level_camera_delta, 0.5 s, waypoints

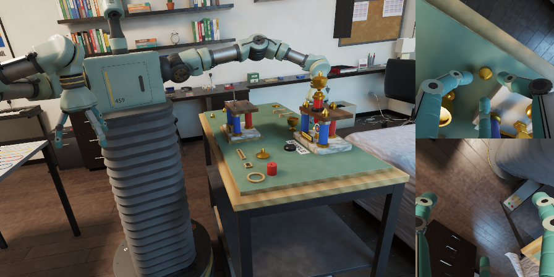R -374 230 673, 0 100 0, 94 0 35, 142, tips 0 -82 147, 71 41 147, -71 41 147. L 466 387 1095, 0 100 0, 93 0 -36, 43, tips 0 29 147, 25 -15 147, -26 -15 146. Base. Camera 463, -4 37 93, 99 10 0

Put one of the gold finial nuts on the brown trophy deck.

R500500500500500500500 L501540501500500500489t500494499i493504498m506504499 B500500500
